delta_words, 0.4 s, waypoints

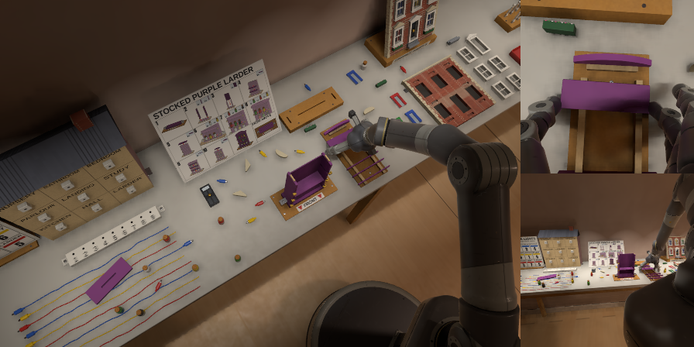R 328 1268 661, -21 91 37, 86 -1 51, 121, tips 0 -76 177, 30 97 175, 0 68 178, -30 98 175. Base. Camera 1300, 0 92 39, 100 0 0

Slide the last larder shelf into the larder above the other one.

R right 1 up 27 near 1 tipaway 0 close 15t500514502i500498501m500476500r500497501 B500500500
